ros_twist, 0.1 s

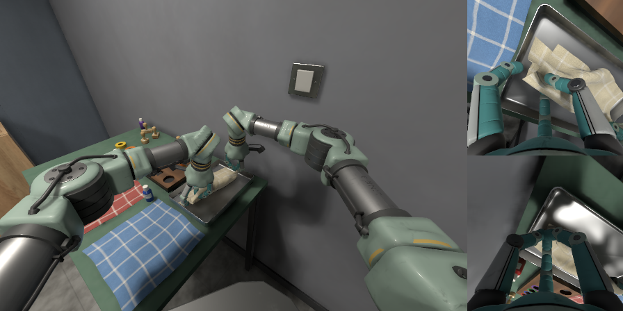R 667 -235 59, 19 -9 -98, -54 82 -18, 0, tips 0 -6 146, 6 1 141, -6 8 147. L 580 -52 49, 17 16 -97, 98 6 18, 28, tips 0 7 146, 41 -24 147, -9 -6 147. Base. Head -19 35. Camera 111 -30 534, 78 -26 -57, -32 -95 0

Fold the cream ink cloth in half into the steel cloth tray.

right_twist: {linear: {x: -0.036, y: -0.019, z: -0.034}, angular: {x: -0.01, y: 0.08, z: -0.05}}
right_gripper: {position: 0.027}
right_thumb: {thumb_x: 0.000, thumb_y: 0.000, thumb_z: 0.000}
right_index: {index_x: 0.000, index_y: 0.000, index_z: 0.000}
right_middle: {middle_x: 0.000, middle_y: 0.000, middle_z: 0.000}
left_twist: {linear: {x: -0.029, y: -0.019, z: -0.023}, angular: {x: 0.00, y: 0.00, z: 0.00}}
left_gripper: {position: 0.013}
left_thumb: {thumb_x: 0.000, thumb_y: 0.000, thumb_z: 0.000}
left_index: {index_x: 0.000, index_y: 0.000, index_z: 0.000}
left_middle: {middle_x: 0.000, middle_y: 0.000, middle_z: 0.000}
cmd_vel: {linear: {x: 0.000, y: 0.000}, angular: {z: 0.00}}
head: {pan: 0.00, tilt: 0.00}
